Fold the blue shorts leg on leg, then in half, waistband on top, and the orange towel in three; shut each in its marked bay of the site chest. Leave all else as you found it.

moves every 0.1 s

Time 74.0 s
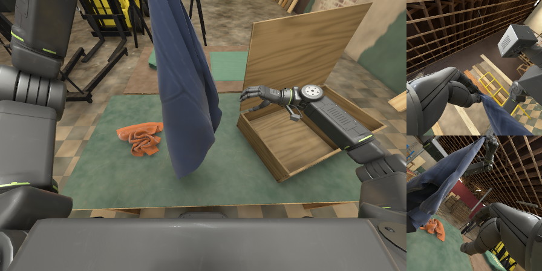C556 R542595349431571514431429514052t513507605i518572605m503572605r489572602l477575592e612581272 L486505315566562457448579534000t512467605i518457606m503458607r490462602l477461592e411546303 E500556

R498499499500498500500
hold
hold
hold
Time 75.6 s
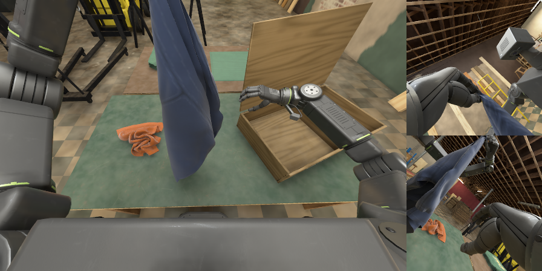C556 R542595349430571513431429513052t513507605i518572605m503572605r489572602l477575592e611581273 L486505314565561454450579535000t512467605i518457606m503458607r490462602l477461592e411545303 E500556

hold
hold
hold
hold
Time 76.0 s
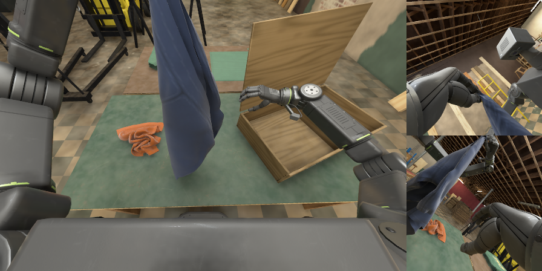C556 R542595349430571513431429513052t513507605i518572605m503572605r489572602l477575592e611581273 L486505314565561454450579535000t512467605i518457606m503458607r490462602l477461592e411545303 E500556

hold
hold
hold
hold
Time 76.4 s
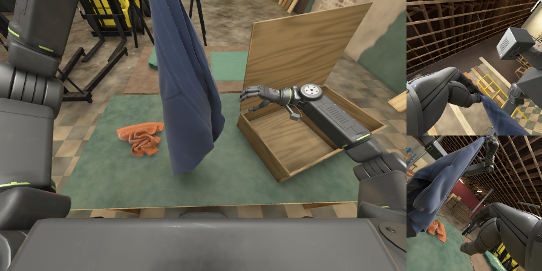C556 R542595349430571513431429513052t513507605i518572605m503572605r489572602l477575592e611581273 L486505314565561454450579535000t512467605i518457606m503458607r490462602l477461592e411545303 E500556

hold
hold
hold
hold
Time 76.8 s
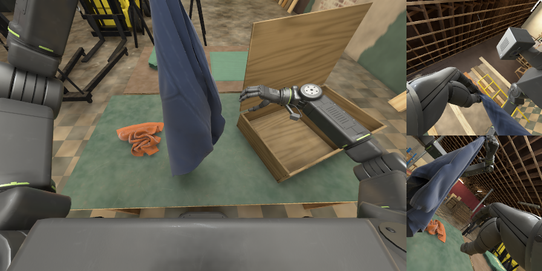C556 R542595349430571513431429513052t513507605i518572605m503572605r489572602l477575592e611581273 L486505314565561454450579535000t512467605i518457606m503458607r490462602l477461592e411545303 E500556

hold
hold
hold
hold
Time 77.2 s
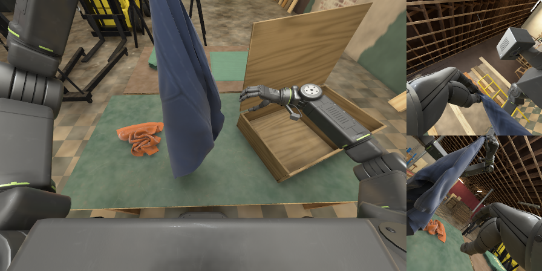C556 R542595349430571513431429513052t513507605i518572605m503572605r489572602l477575592e611581273 L486505314565561454450579535000t512467605i518457606m503458607r490462602l477461592e411545303 E500556

hold
hold
hold
hold
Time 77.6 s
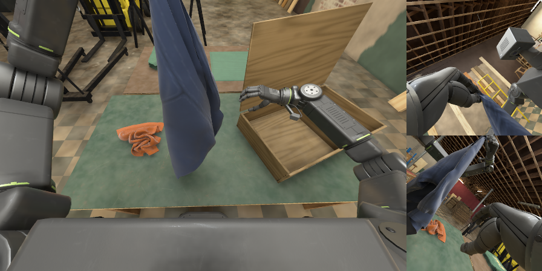C556 R542595349430571513431429513052t513507605i518572605m503572605r489572602l477575592e611581273 L486505314565561454450579535000t512467605i518457606m503458607r490462602l477461592e411545303 E500556

hold
hold
hold
hold
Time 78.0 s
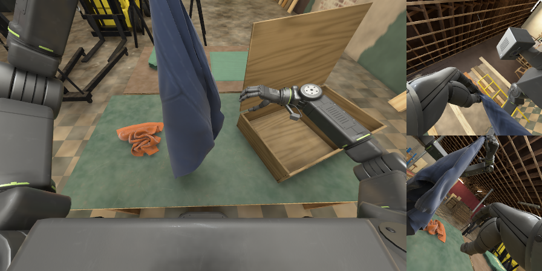C556 R542595349430571513431429513052t513507605i518572605m503572605r489572602l477575592e611581273 L486505314565561454450579535000t512467605i518457606m503458607r490462602l477461592e411545303 E500556

hold
hold
hold
hold
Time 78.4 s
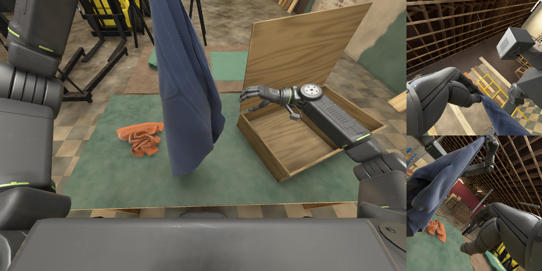C556 R542595349430571513431429513052t513507605i518572605m503572605r489572602l477575592e611581273 L486505314565561454450579535000t512467605i518457606m503458607r490462602l477461592e411545303 E500556

hold
hold
hold
hold
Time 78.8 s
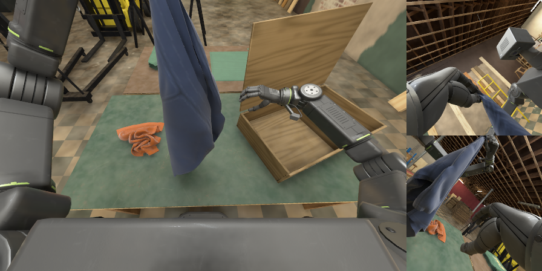C556 R542595349430571513431429513052t513507605i518572605m503572605r489572602l477575592e611581273 L486505314565561454450579535000t512467605i518457606m503458607r490462602l477461592e411545303 E500556

hold
hold
hold
hold
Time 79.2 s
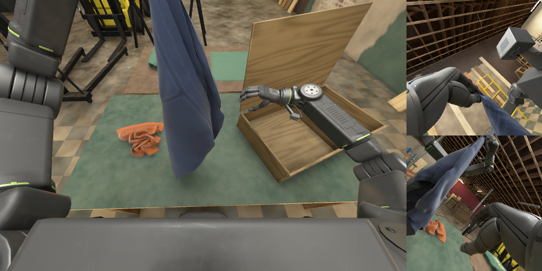C556 R542595349430571513431429513052t513507605i518572605m503572605r489572602l477575592e611581273 L486505314565561454450579535000t512467605i518457606m503458607r490462602l477461592e411545303 E500556

hold
hold
hold
hold
hold
